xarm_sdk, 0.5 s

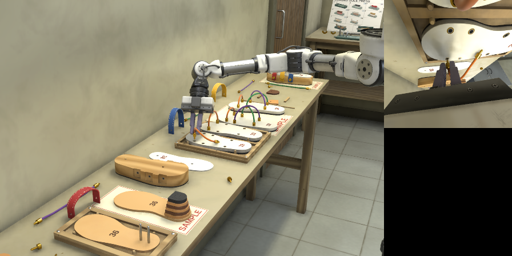R 799 112 63, -16 55 -82, -97 -25 2, 11. Base. Camera 149 1424 659, 42 -83 -37, -89 -45 0
arm.set_servo_cartesian([798.6, 111.6, 62.9, 178.4, 34.7, -76.3])
arm.set_gripper_position(82)
base.move(0.0, 0.0, 0.0)

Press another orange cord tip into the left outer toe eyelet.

arm.set_servo_cartesian([797.8, 113.4, 54.1, 178.4, 34.9, -76.4])
arm.set_gripper_position(0)
base.move(0.0, -0.2, 0.0)
